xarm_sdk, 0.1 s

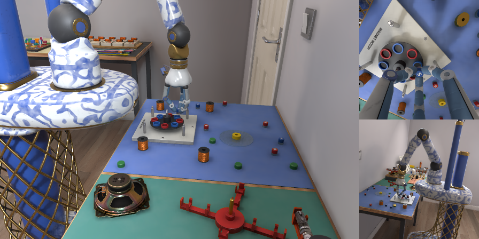R 352 132 69, 1 -1 -100, 97 25 0, 12, tips 0 -13 146, 13 7 146, -12 7 146. Base. Camera 458 -787 471, -10 89 -44, 99 12 1
arm.set_servo_cartesian([351.7, 132.3, 68.8, 179.7, 0.7, 104.3])
arm.set_gripper_position(70)
arm.move_thumb(0.0, -13.2, 146.2)
arm.move_index(12.7, 7.2, 146.0)
arm.move_middle(-12.0, 7.0, 146.1)
base.move(0.0, 0.0, 0.0)

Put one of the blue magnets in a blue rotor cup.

arm.set_servo_cartesian([347.1, 131.6, 63.2, 180.1, 0.6, 103.8])
arm.set_gripper_position(0)
arm.move_thumb(0.0, -3.3, 141.1)
arm.move_index(0.6, 0.1, 138.9)
arm.move_middle(0.9, -0.1, 138.3)
